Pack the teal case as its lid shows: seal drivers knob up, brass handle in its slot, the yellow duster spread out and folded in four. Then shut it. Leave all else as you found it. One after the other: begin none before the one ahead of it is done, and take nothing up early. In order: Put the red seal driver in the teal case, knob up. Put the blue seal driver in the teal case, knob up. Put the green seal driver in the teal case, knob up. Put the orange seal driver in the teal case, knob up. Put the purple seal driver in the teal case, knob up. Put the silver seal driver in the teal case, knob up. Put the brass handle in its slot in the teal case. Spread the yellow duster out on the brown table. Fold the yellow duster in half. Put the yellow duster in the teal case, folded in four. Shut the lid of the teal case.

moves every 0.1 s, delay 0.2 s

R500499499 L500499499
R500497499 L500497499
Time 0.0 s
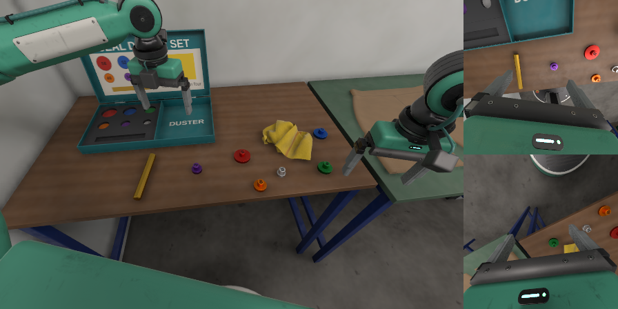C548 R579591319500600500402500519110e656548268 L460582367500600500598500480110e376541326 E512548

R500493499e500494501 L500492499e501494501
R499486499e500487501 L500486499e501486501
R499480499e499482501 L500480498e501481501
R500476499e499481502 L499476498e502481501
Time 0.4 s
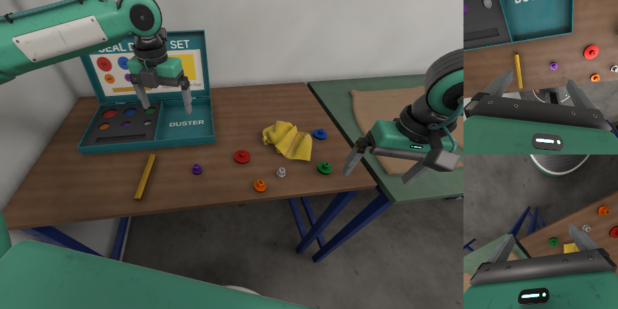C548 R580591319500600500402500519110e656548268 L460582367500600500598500480110e376541326 E512548

R500477499e499481501 L499477499e502482502
R500481499e500482501 L500481500e501483502
R500481499e500481501 L500481499e501481502
R500477499e500479501 L500478499e501478501
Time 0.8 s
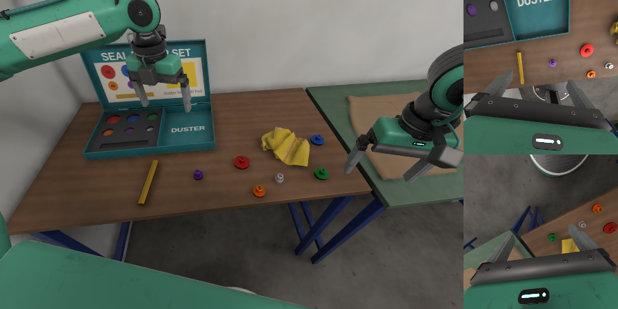C548 R580589319500600500402500519110e656548268 L460580367500600500598500480110e377540326 E512548

R499477498e499479501 L500477499e501478501
R499479499e499480501 L500478499e502479502
R500481499e500481501 L500480499e501481501
R500480499e500481501 L500481499e501482501
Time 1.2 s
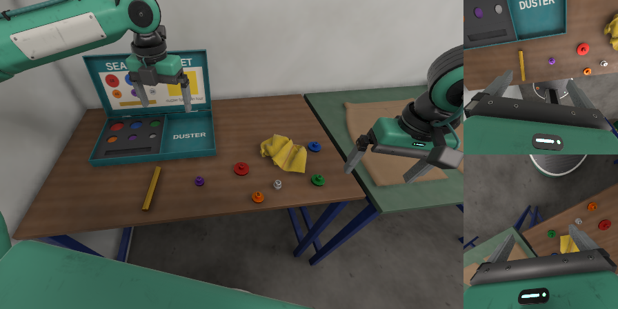C548 R579589319500600500402500519110e656549268 L460580368500600500598500480110e377541326 E512548

R500481499e500482501 L500481498e501482501
R500481499e500482501 L500481498e501482501
R500481499e500482501 L500481499e501482501
R500481499e500482501 L500481499e501482501
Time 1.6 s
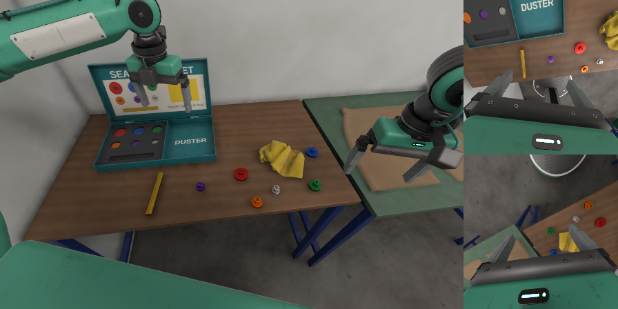C548 R579589319500600500402500519110e656548268 L460580367500600500598500480110e377540326 E512548

R499484499e500483501 L500484499e501483501
R499489499e500487501 L500489499e501487502
Le501495502
hold
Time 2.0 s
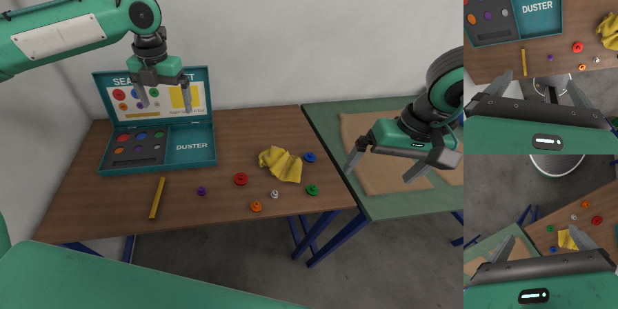C548 R579590319500600500402500519110e656548268 L460581367500600500598500480110e377541326 E512548

hold
hold
hold
R500499498 B501499501
B506495505
